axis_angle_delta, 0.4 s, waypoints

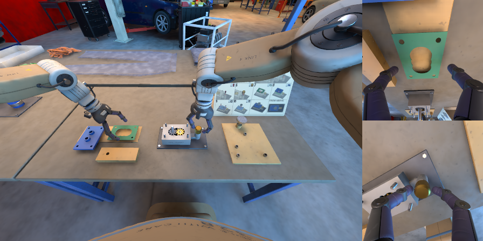R 450 -78 77, 0 0 -100, -50 -86 0, 37, tips 0 -27 146, 0 26 146. L 473 299 45, 0 -35 -94, 100 0 0, 98, tips 0 58 146, 0 -57 147. Base. Head 0 48. Camera 108 2 516, 67 0 -75, 0 -100 0

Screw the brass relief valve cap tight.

right position: 0.1 0.0 0.0; rotation: 0.05 -0.12 0.99 0.4; gripper: 2.9; thumb: 0.0 0.4 0.0; index: 0.0 -0.4 0.0
left position: -0.1 0.0 0.0; rotation: 0.56 0.78 -0.28 0.2; gripper: 9.9; thumb: 0.0 0.0 0.0; index: 0.0 0.0 0.0
base: 0.0 0.1 0.0
